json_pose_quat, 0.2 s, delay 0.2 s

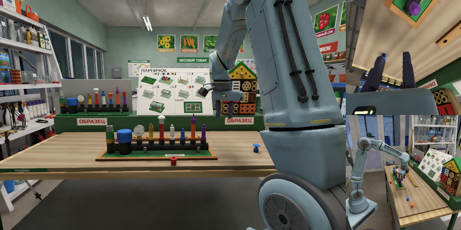R 380 -292 167, 0 1 -100, 100 3 0, 36. Base. Camera 42 324 288, 67 -72 -18, -73 -69 0
{"arm": {"position": [0.380, -0.292, 0.167], "rotation": [0.002, -0.697, -0.717, -0.003], "gripper": 0.036}, "base": [0.000, 0.000, 0.000]}

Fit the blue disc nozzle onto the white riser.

{"arm": {"position": [0.311, -0.363, 0.118], "rotation": [0.002, -0.692, -0.722, -0.001]}}
